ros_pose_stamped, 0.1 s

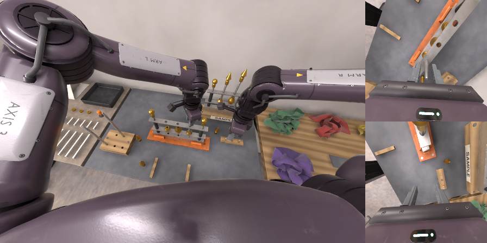R 365 -261 1081, 0 0 -100, 87 -48 0, 45. L 453 -83 1079, 0 0 -100, 98 21 0, 27. Base. Camera 127 -11 1579, 55 -6 -83, -11 -99 0
right_pose: {position: {x: 0.3654, y: -0.2606, z: 1.0809}, orientation: {x: -0.861, y: -0.508, z: -0.002, w: 0.001}}
right_gripper: {position: 0.0446}
left_pose: {position: {x: 0.4528, y: -0.0832, z: 1.0794}, orientation: {x: 0.628, y: 0.778, z: 0.000, w: 0.000}}
left_gripper: {position: 0.0271}
base: {forward: 0.0000, left: 0.0000, turn_left: 0.000}

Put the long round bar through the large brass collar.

right_pose: {position: {x: 0.3652, y: -0.2607, z: 1.0811}, orientation: {x: -0.861, y: -0.508, z: -0.002, w: 0.000}}
left_pose: {position: {x: 0.4524, y: -0.0822, z: 1.0856}, orientation: {x: 0.628, y: 0.779, z: 0.000, w: 0.001}}
base: {forward: 0.0000, left: 0.0001, turn_left: 0.000}
